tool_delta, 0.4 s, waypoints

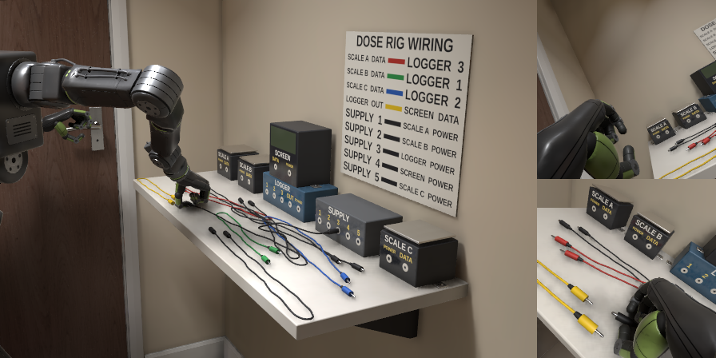R -218 507 1623, -12 97 20, 75 -5 66, 9, tips 17 30 106, 17 65 108, 6 44 74, -10 40 66, -21 39 60. L -554 335 1830, 79 59 17, -53 80 -28, 9, tips 18 -30 106, 17 -65 108, 6 -43 74, -10 -40 66, -22 -39 60. Base. Camera 504, 0 25 97, 100 -1 0

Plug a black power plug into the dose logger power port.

R498499502500500500497t500503500i501496500m500500500r500500499l500500500 L501500499500500500499t500501500i500500499m500500500r500500500l501500500 B500500500
